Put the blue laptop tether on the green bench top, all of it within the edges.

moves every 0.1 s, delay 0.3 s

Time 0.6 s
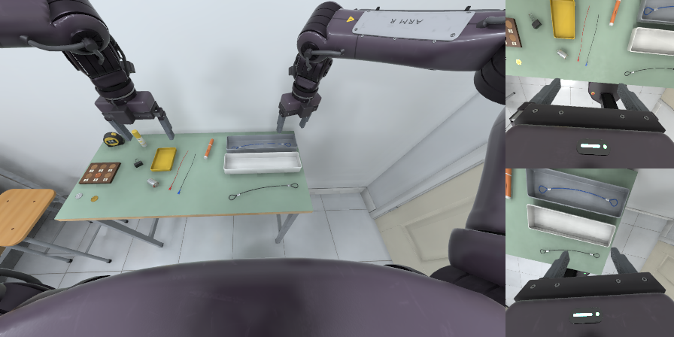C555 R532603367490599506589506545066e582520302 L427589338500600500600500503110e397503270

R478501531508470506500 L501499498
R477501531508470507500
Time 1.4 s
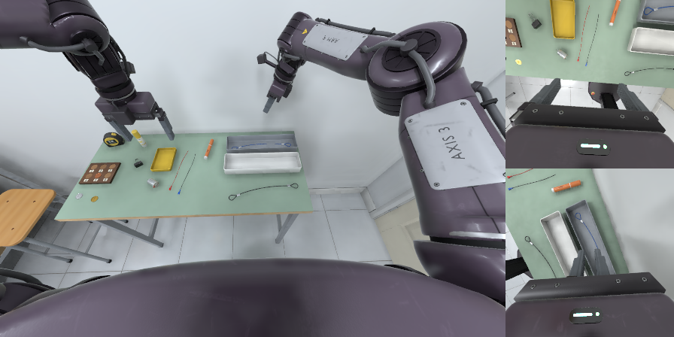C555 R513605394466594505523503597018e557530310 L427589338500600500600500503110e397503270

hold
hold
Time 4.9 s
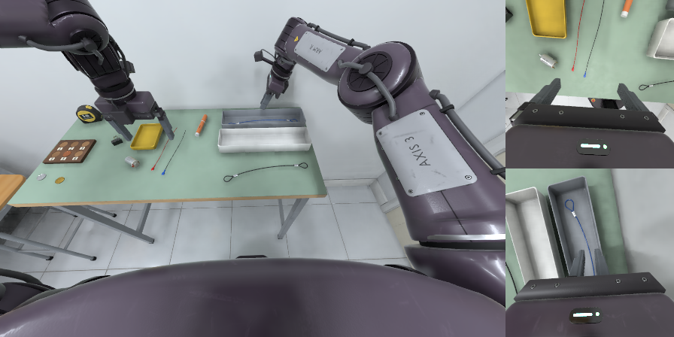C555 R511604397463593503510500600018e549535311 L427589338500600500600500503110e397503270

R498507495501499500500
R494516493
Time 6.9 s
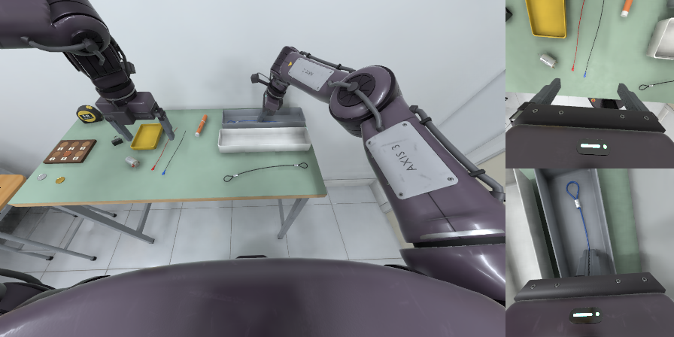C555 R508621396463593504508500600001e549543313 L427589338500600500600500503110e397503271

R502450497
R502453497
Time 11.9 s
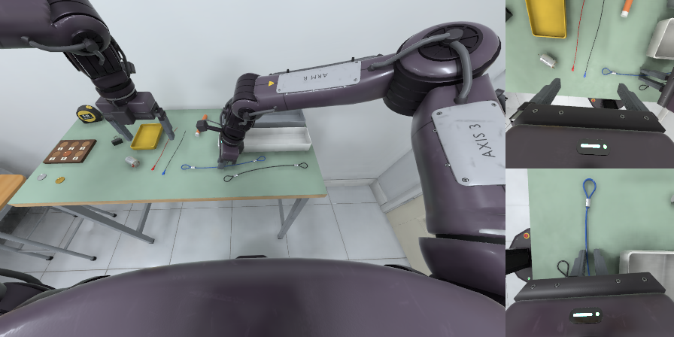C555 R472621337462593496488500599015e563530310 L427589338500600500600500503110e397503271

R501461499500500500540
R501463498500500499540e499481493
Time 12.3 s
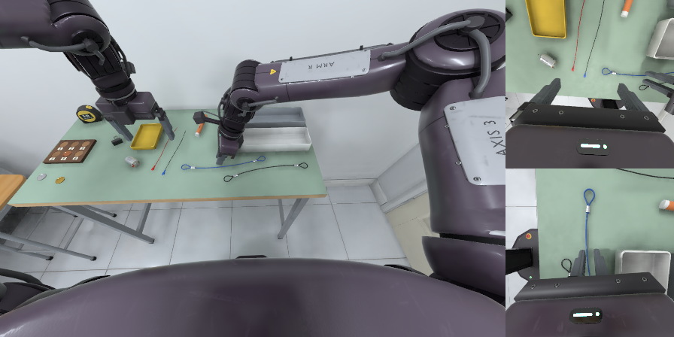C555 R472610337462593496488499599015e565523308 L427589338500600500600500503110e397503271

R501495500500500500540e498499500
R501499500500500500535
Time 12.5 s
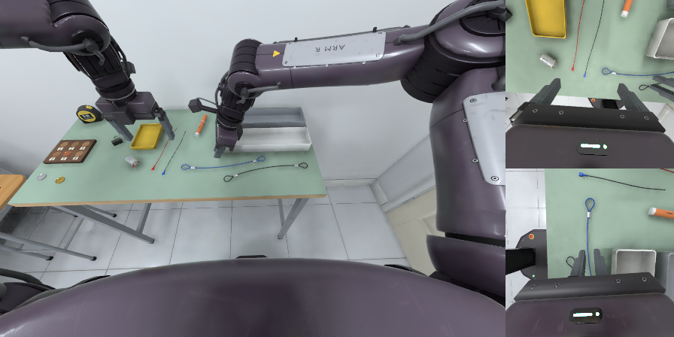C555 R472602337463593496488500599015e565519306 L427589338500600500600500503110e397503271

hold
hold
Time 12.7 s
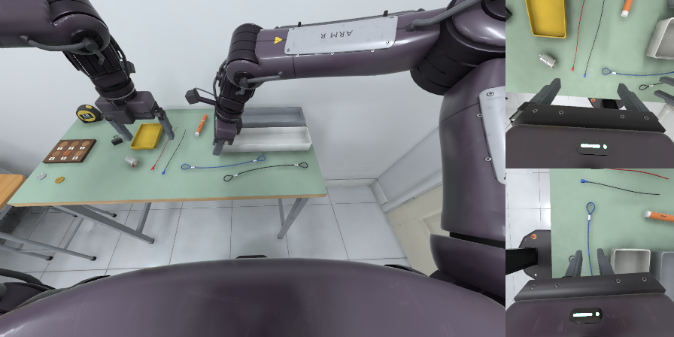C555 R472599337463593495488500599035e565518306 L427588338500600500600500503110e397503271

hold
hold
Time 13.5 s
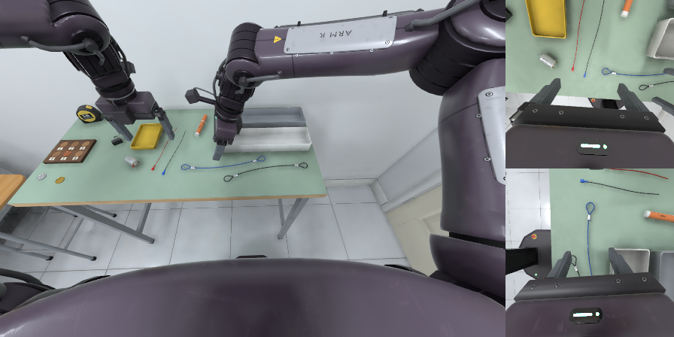C555 R472600337463593495488500599070e565519306 L427589338500600500600500503110e397503271

hold
hold
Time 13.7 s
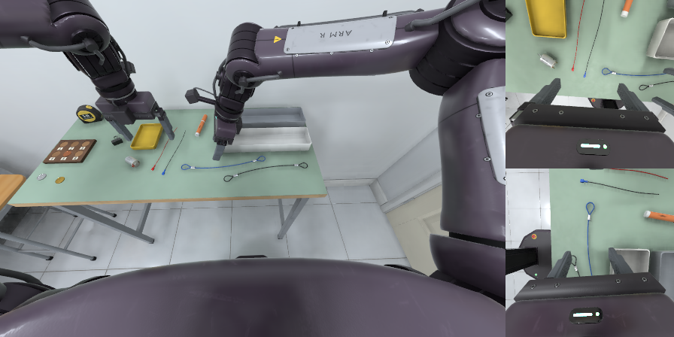C555 R472600337463593495488500599070e565519306 L427589338500600500600500503110e397503271

done
